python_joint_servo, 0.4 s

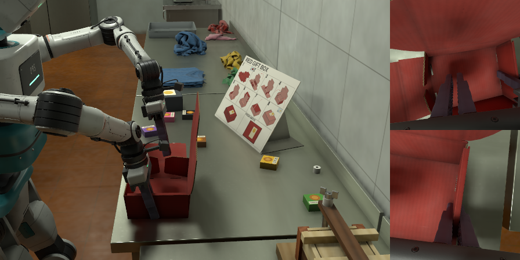R joints 99 35 -125 107 -107 56 -99, 480 -169 18, 24 -1 -97, -4 -100 0, 9. L joints 102 19 -109 90 96 -60 68, 519 8 127, 19 -21 -96, -6 -98 20, 9. Torso joints 364. Base. Camera 542 -1266 750, 5 92 -40, 100 -6 -1
right.servo_j([1.733, 0.602, -2.179, 1.862, -1.864, 0.983, -1.733])
right.gripper.move(0.009)
left.servo_j([1.786, 0.330, -1.903, 1.572, 1.675, -1.049, 1.182])
left.gripper.move(0.009)
torso.move(0.364)
base.move(0.000, 0.000, 0.000)

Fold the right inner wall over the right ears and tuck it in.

right.servo_j([1.714, 0.597, -2.188, 1.853, -1.884, 0.967, -1.724])
right.gripper.move(0.007)
left.servo_j([1.639, 0.192, -1.749, 1.230, 1.911, -1.130, 0.923])
left.gripper.move(0.000)
torso.move(0.363)
base.move(0.000, 0.000, 0.001)
